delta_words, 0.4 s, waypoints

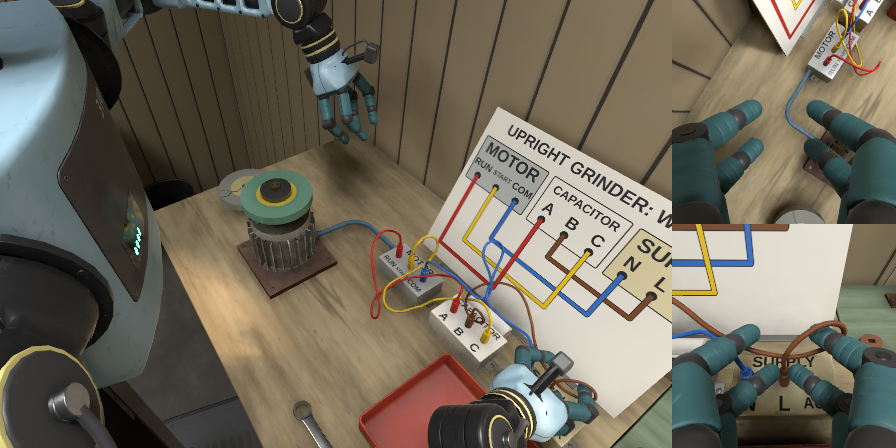R 291 565 241, 73 49 47, 55 -2 -83, 37, tips 19 -26 131, 19 27 131, -19 11 128, -19 -11 129. L 33 411 639, 41 89 -18, -41 1 -91, 34, tips 19 25 131, 19 -25 131, -19 -26 131, -19 26 131. Base. Camera 1453, -1 72 70, 100 2 0

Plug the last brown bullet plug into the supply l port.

R left 6 up 2 near 4 tipaway 0 close 22t500509498i500486497m500489498r500511498 L right 1 tipaway 0t500500499i500500500m500499500r500500500 B500500500
